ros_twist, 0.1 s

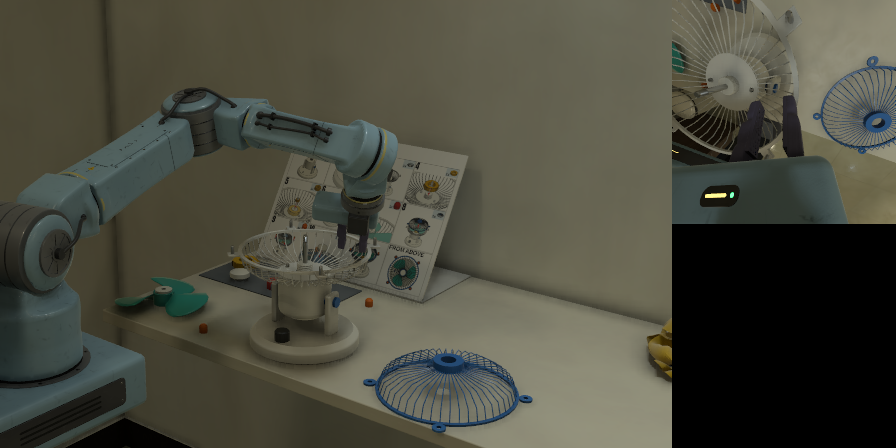R 551 -223 200, 34 27 -90, 46 -88 -10, 23. Camera -748 -1129 735, 77 56 -30, 60 -80 2

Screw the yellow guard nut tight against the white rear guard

twist: {linear: {x: 0.069, y: 0.093, z: 0.044}, angular: {x: -0.75, y: -0.10, z: 1.63}}
gripper: {position: 0.023}
